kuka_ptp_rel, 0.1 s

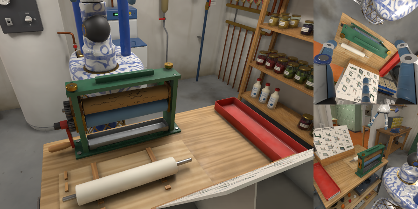R joints -12 -3 -13 87 -1 96 -90, 396 -7 461, 0 0 -100, 1 100 0, 142, tips 0 -82 147, 71 41 147, -71 41 147. Torso joints 585. Base. Camera 987 -124 519, -77 34 -54, 39 92 2

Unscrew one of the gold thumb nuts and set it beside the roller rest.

PTP_REL {A1 0.46, A2 0.17, A3 -0.03, A4 0.58, A5 0.03, A6 -0.73, A7 5.72}
GRIP(127.8)
SET_thumb({thumb_x 0.0, thumb_y 6.0, thumb_z 0.0})
SET_index({index_x -5.0, index_y -3.0, index_z 0.0})
SET_middle({middle_x 5.0, middle_y -3.0, middle_z 0.0})
